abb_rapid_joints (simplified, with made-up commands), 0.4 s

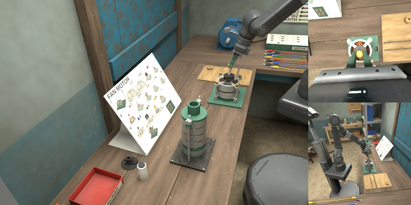R joints -40 15 118 -13 29 28, 401 175 197, 31 13 -94, 38 -92 0, 21. Torso joints 470. Base. Camera -145 1156 726, 63 -54 -56, -69 -72 -9
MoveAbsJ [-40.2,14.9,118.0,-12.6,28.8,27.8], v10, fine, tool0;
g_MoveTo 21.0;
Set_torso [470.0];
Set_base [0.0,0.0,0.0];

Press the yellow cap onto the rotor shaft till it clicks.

MoveAbsJ [-40.0,15.7,118.3,-12.9,27.7,28.0], v10, fine, tool0;
g_MoveTo 0.0;
Set_base [-0.1,0.1,0.0];
